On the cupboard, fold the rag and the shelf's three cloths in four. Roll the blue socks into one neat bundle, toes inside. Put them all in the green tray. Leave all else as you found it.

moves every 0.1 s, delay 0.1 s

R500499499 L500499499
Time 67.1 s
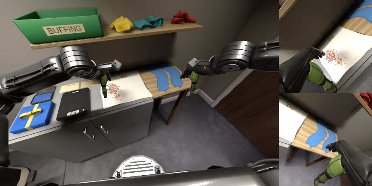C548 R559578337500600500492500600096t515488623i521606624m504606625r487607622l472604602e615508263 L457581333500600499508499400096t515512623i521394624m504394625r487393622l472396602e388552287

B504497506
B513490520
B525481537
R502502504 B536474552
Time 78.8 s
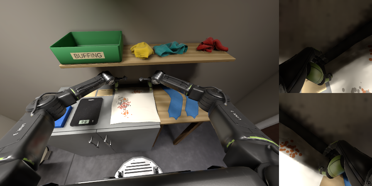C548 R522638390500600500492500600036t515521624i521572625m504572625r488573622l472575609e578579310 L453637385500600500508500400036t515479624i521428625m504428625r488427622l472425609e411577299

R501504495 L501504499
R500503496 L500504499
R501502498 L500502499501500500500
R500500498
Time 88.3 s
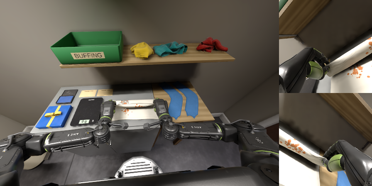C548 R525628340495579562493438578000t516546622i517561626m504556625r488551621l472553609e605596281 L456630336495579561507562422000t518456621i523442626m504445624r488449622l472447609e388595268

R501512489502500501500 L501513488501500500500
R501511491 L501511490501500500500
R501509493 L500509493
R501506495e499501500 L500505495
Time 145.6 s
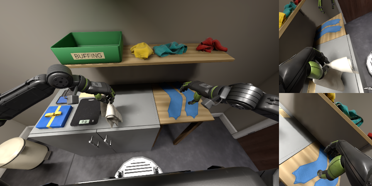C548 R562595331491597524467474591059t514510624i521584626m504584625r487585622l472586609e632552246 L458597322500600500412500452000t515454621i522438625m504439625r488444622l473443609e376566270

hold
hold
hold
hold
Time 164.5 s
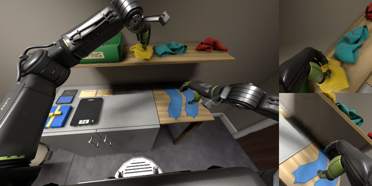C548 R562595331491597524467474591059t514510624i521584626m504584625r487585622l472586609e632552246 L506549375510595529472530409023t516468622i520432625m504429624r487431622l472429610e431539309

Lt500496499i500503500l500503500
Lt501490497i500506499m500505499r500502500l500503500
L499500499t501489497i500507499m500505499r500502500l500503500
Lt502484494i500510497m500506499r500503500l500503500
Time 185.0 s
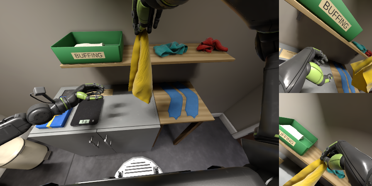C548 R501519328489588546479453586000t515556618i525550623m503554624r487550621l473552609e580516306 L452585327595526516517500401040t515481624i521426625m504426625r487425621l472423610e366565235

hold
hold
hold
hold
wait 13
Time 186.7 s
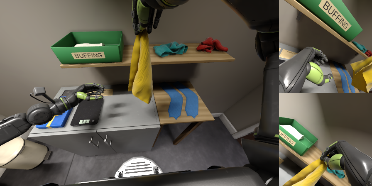C548 R501519328489588546479453586000t515556618i525550623m503554624r487550621l473552609e580516306 L452585327595526516517500401040t515481624i521426625m504426625r487425621l472423610e366565235

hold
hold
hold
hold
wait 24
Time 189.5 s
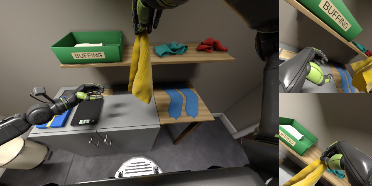C548 R501519328489588546479453586000t515556618i525550623m503554624r487550621l473552609e580516306 L452585327595526516517500401040t515481624i521426625m504426625r487425621l472423610e366565235

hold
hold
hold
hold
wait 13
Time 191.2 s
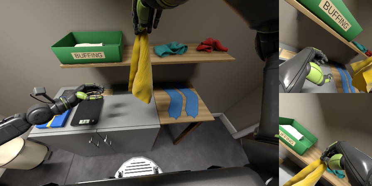C548 R501519328489588546479453586000t515556618i525550623m503554624r487550621l473552609e580516306 L452585327595526516517500401040t515481624i521426625m504426625r487425621l472423610e366565235

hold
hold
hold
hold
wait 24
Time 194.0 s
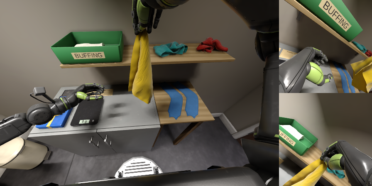C548 R501519328489588546479453586000t515556618i525550623m503554624r487550621l473552609e580516306 L452585327595526516517500401040t515481624i521426625m504426625r487425621l472423610e366565235

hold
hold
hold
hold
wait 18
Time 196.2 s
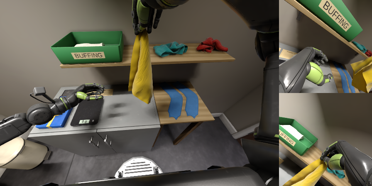C548 R501519328489588546479453586000t515556618i525550623m503554624r487550621l473552609e580516306 L452585327595526516517500401040t515481624i521426625m504426625r487425621l472423610e366565235

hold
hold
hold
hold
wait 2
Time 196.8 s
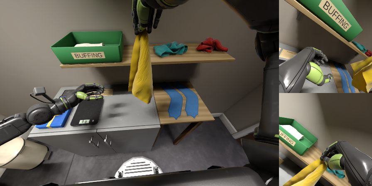C548 R501519328489588546479453586000t515556618i525550623m503554624r487550621l473552609e580516306 L452585327595526516517500401040t515481624i521426625m504426625r487425621l472423610e366565235

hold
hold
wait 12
L505497498500501501500
L510494497e500500505
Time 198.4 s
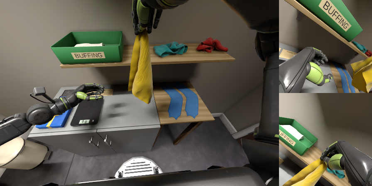C548 R501519328489588546479453586000t515556618i525550623m503554624r487550621l473552609e580516306 L452585327595526516517500401040t515481624i521426625m504426625r487425621l472423610e366565235

L515491497500501502500e501506506
L520488496500501503500t501499500r501502500l500502500e503515508
L524486496500501504500t501494499i500503499m500501500
L527485496500502504500t500499500i499500500m500499500
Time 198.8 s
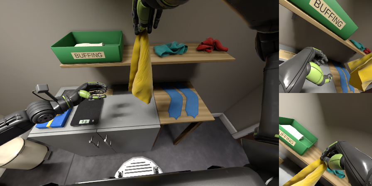C548 R501520328489588545479453586000t515556618i525550623m503554624r487550621l473552609e580516306 L458582326595529514515500401040t515481624i521426625m504426625r487425621l472424610e367568238

L528486496500502504500t500495500i500502500m500501500
L528487497499502503500t501491499i500505500m500502500
L527489497499501503500t501487498i500507499m500504500
L525492498500501503500t500505500i500499500m500500501
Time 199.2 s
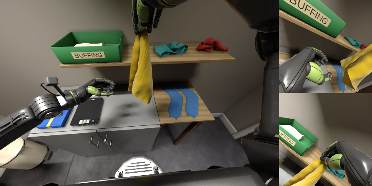C548 R501519328489588546479453586000t515556618i525550623m503554624r487550621l473552609e580516306 L469576325593534512512500401031t515474624i521429625m504427625r488427621l472425610e371578247

L523496499t499509501
L521498500i500496501m500499500
L521499501500500501500
L521499501
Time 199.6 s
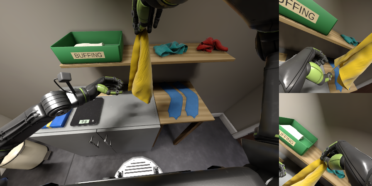C548 R501519328489588546479453586000t515556618i525550623m503554624r487550621l473552609e580516305 L479574325593536511512500401035t515477624i521428625m504428626r488427621l472425610e378587258

L519499501
L516499501500500501500i500501500r500502500l500502500
L512499500t500495500i500503500m500501500
L508499500t500500501i500501500m499500500
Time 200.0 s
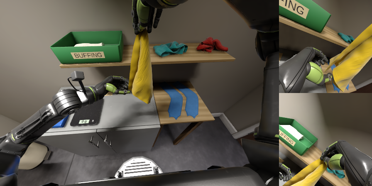C548 R501519328489588546479453586000t515556618i525550623m503554624r487550621l473552609e580516305 L486575326592537511512500401035t515478624i521428626m504428625r488427621l472426610e385592266

L504499499t500494499i500503499m500502499r500506500l500505500
Lt500501500i500500499m500501500r500501500l500500499
Li500499500
L501499499i500499501
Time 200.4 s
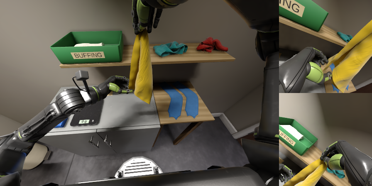C548 R501519328489588546479453586000t515556618i525550623m503554624r487550621l473552609e580516305 L488575326592538511512500401029t515474624i521431625m504429625r488432621l472429609e387594268

Ll500499500
hold
hold
hold
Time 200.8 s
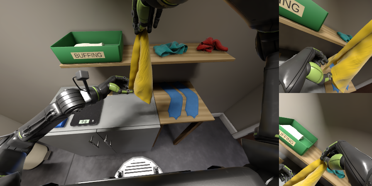C548 R501519328489588546479453586000t515556618i525550623m503554624r487550621l473552609e580516305 L488575326592538511512500401032t515477624i521430626m504429625r488430621l472427609e387594268

hold
hold
hold
hold
hold
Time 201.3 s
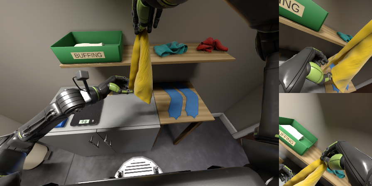C548 R501519328489588546479453586000t515556618i525550623m503554624r487550621l473552609e580516305 L488575326592537511512500401032t515477624i521430626m504429625r488430621l472427609e387594268

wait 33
Lt500498500i500502500m500503500r500502500l500503500
Lt500496499i500503499m500501500r500506500l500507500
Lt500498500i500502500m500502500r500501500l500502500
Lt500496499i500503499r500504500l501505500
Lt500500501i500502500m500502500r499500500l501500500
Lt500496500i500503500r500504500l500504500
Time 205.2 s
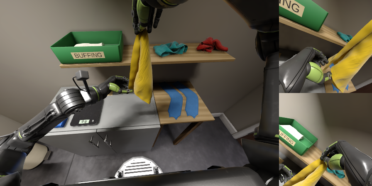C548 R501519328489588546479453586000t515556618i525550623m503554624r487550621l473552609e580516305 L488575326592537511512500401025t515473624i521434625m504432625r488434621l472433609e387594268

Lt500500501i500500501m500502500r500499500l500499500
L501499499t500494499i500503500m500502500r500504500l500503500
Lt500498500i500502500m500503500r500501500l500500501
Lt500497499i500503499m500501500r500505500l500504500
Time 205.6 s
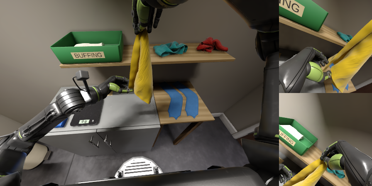C548 R501519328489588546479453586000t515556618i525550623m503554624r487550621l473552609e580516305 L489575326592537511512500401019t515470624i521436625m504434625r488437621l472435609e387594268

L501499499t500500501i500502500m500502500r500501500l500502500
Lt500496499i500503499r500504500l500504500
L502499499t501486496i500507498m500504499
Lt500498500i500501500m500501500l500503500
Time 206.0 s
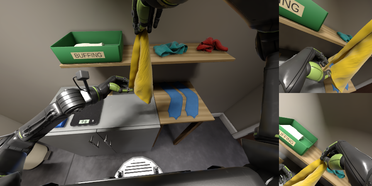C548 R501519328489588546479453586000t515556618i525551623m503554624r487550621l473552609e580516305 L489575326592537511512500401013t515466624i521440625m504437625r488440621l472438609e387594268

Lt501494498i500502499m500502499r500501500
Lt499505501i500497501m500500501r500501500
Lt500495499i500502500m500502500r500502500l500501500
Lt499505502i500498501r500499500l500499500
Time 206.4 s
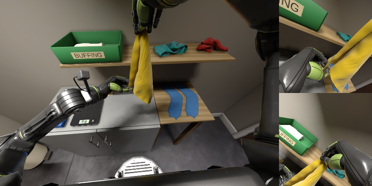C548 R501519328489588546479453586000t515556618i525551623m503554624r487550621l473552609e580516305 L489575326592537511512500401007t515462622i521441624m504438625r488442621l472440609e388594268

Lt500499500i500501500r500501500l500501500
Lt501489496i500506498m500504499r500502500l500502500
L501499499t503476489i499513495m500507497
Lt500505503i500498502m500501501r500499500l501500500
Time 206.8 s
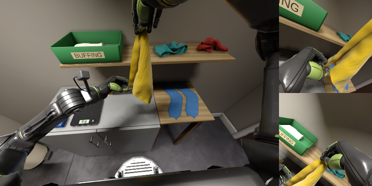C548 R501519328489588546479453586000t515556618i525551623m503554624r487550621l473552609e580516305 L489575326592537511512500401000t516456621i521444624m504442624r488444621l472442609e388594268

Lt500502501i500500501m500499500r500501500l500501500
Lt502490496i500507497m500503499r500502500l500502500
Lt500504501i500501500m500501500r500499500l500501500
Lt499507502m500500501l500498500
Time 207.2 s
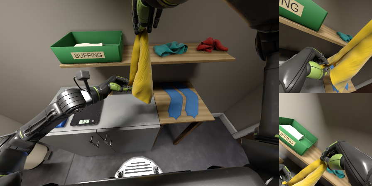C548 R501519328489588546479453586000t515556618i525551623m503554624r487550621l473552609e580516305 L489575326592537511512500401000t516456622i521444624m504444624r488445621l472443609e388594268

Lt499508503
Lt500504502m500500501
Lt500500501
hold
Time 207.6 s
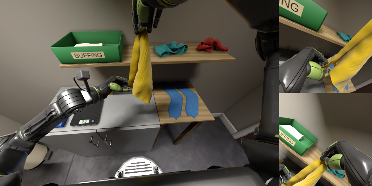C548 R501519328489588546479453586000t515556618i525551623m503554624r487550621l473552609e580516305 L489575326592537511512500401006t515464625i521444625m504443625r488443621l472441609e388594268

Lt500499499
hold
hold
hold
R502501499 L498499499500500501500
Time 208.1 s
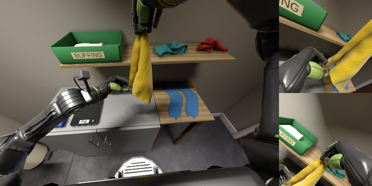C548 R501519328489588546479453586000t515556618i525551623m503554624r487550621l473552609e580516305 L489575326592537511512500401005t515463624i521444625m504443626r488443621l472441609e388594268

R504504499498500501500e507499496 L496500499500500503500
R507508500497501502500e513498493 L493500498500500505500
R509510500496501502500e513503496 L490500498500500507500
R510512500495500502500e512509499 L488500498500500508500
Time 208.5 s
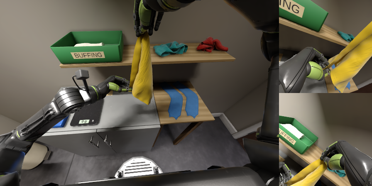C548 R502521328488589544480455587000t515556618i525551623m503554624r487550621l473552609e583515304 L487575326590541511512500401005t515463624i521444625m504443626r488443621l472441609e386592268

R510514500495500503500 L487500499500500509500
R510514500495501503500 L487500499499500509500
R509514500495501502500 L488499499499500509500
R508513500496501502500 L490498499500500508500
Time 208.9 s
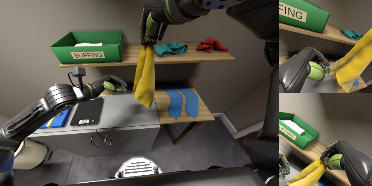C548 R505527329485591538482460590000t515556618i525550623m503554624r487550621l473552609e588520304 L482576326585551511512501401005t515463624i521444625m504443626r488443621l472441609e382585267

R507513500496501502500 L491498498500500508500
R506512500496501502500 L491498498500501507500
R506513500496501502500 L492498499500501507500
R506513499496500502500 L492498499500500507500
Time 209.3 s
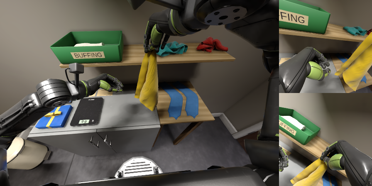C548 R509534329483593531485466593000t515556618i525550623m503554624r487550621l473552609e592525304 L476576325578562510511502401005t515463624i521444625m504443626r488443621l472441609e379580267

R506513500496500501500 L492498499500500507500
R506513500496501502500 L493498499499500507500
R505514500496501502500 L493498499499500507500
R505514499496501502500 L493497499500500507500
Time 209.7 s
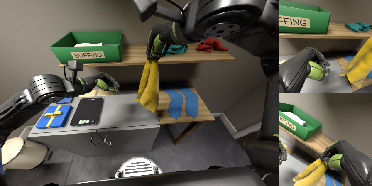C548 R511540329480595526486471595000t515556618i525550623m503554624r487550621l473552609e595529304 L472576325570570509510503401005t515463624i521444625m504443626r488443621l472441609e378576268

R505514499496500502500 L493497499500500508500
R505514500496500502500 L494497499500500508500
R504514500496501502500 L494497498500500507500
R504515500496501502500 L494497498500500507500
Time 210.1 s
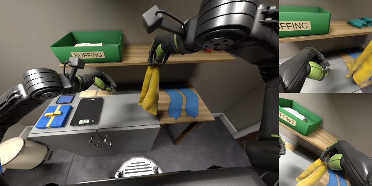C548 R513547329478595520487477596000t515556618i525550623m503554624r487550621l473552609e599534303 L469575325562578509510504401005t515463624i521444625m504443626r488443621l472441609e378573270

R504515499497501502500 L494496499500500507500
R503515499497501502500 L495496499500500507500
R503515500496500502500e507508496 L496496499500500507500
R502516500495500502500 L496496499499500508500
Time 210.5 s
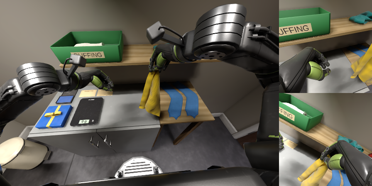C548 R514554329475596515489481598000t515556618i525550623m503554624r487550621l473552609e601539302 L465574325553584509510504401005t515463624i521444625m504443626r488443621l472441609e378570272

R502518499495501502500 L496495499499500509500
R502520499496501502500e503518500 L496495499500500509500
R501520500496501502500 L496495499500501509500
R501519500495501502500 L496495499500501508500
